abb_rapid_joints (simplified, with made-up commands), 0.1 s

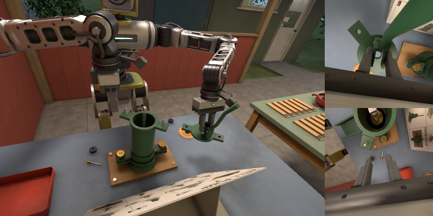R joints 98 31 -82 98 100 -98 -14, 439 -94 285, 1 6 -100, 99 -14 0, 30. L joints 93 50 -98 101 79 -74 53, 506 228 168, 26 -1 -97, -1 -100 0, 26. Torso joints 400. Base. Camera 846 -137 570, -73 36 -58, 37 92 11
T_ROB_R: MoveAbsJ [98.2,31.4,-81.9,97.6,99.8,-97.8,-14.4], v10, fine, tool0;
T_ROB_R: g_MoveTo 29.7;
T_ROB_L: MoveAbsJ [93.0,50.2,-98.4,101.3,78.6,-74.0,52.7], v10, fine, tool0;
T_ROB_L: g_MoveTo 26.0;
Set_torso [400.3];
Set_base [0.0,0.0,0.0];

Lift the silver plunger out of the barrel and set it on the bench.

T_ROB_R: MoveAbsJ [99.6,23.7,-81.2,90.4,100.5,-98.3,-17.4], v400, fine, tool0;
T_ROB_L: MoveAbsJ [89.6,52.4,-101.5,99.5,75.7,-68.0,50.2], v300, fine, tool0;
T_ROB_L: g_MoveTo 15.8;
Set_torso [397.5];
